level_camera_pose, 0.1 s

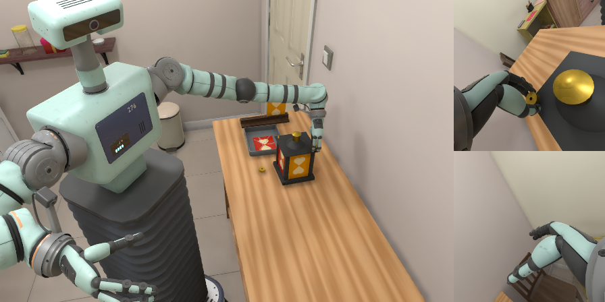R -150 426 270, 90 27 35, 36 -1 -93, 81, tips 13 -10 103, 18 89 104, 3 90 105. L 295 831 1018, 0 100 1, -2 -1 100, 21, tips 13 -23 104, 21 -56 105, 5 -56 105. Base. Camera 1008, -4 63 77, 100 6 0
R463607317590527535536499407081t500500500i500500500m500500500 L574708505500600501498499600021t500500500i500500500m500500500 B500500500

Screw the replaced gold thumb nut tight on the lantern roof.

L574708505499600501498499600006t498495499i499502499m501503499
